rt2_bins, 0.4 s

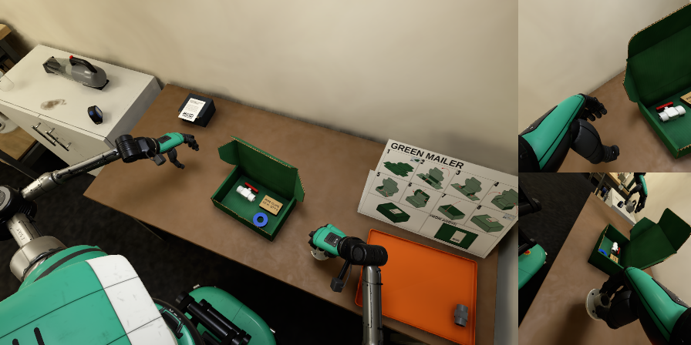R 494 -205 119, 4 0 -100, 12 99 0, 21, tips 14 30 124, 20 65 125, 3 66 125, -13 60 122, -28 61 110. L 508 325 196, 12 -21 -97, -99 -3 -12, 63, tips 15 -8 124, 21 -86 125, 4 -86 125, -13 -86 122, -27 -88 109. Base. Camera 240 -224 1027, 36 32 -87, 56 -83 -7

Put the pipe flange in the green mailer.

0 118 217 137 120 135 121 240 128 128 128 128 128 128 128 128 128 128 128 128 128 128 128 128 128 128 128 128 128 88 128 128 128 128 128 128 128 128 128 128 128 128 128 128 128 128 128 128
